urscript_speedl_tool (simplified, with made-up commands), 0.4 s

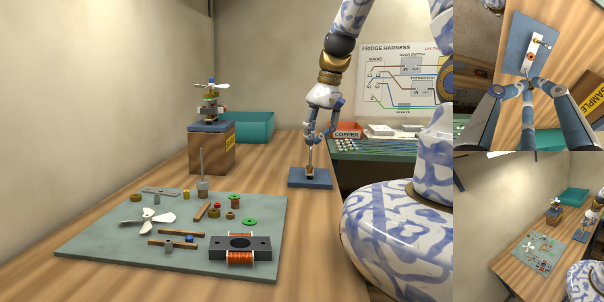R 233 181 876, -19 98 8, -90 -21 39, 7, tips 0 -8 146, 12 7 150, -12 5 149. Base. Camera 290, 0 24 97, 100 1 0

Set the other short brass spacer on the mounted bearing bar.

speedl(in_tool([0.000, -0.017, 0.077, 0.00, 0.00, 0.00]), a=5)
rq_move(255)
set_thumb([0.000, 0.000, 0.000])
set_index([0.000, 0.000, 0.000])
set_middle([0.000, 0.000, 0.000])
set_base([0.000, 0.000, 0.000])
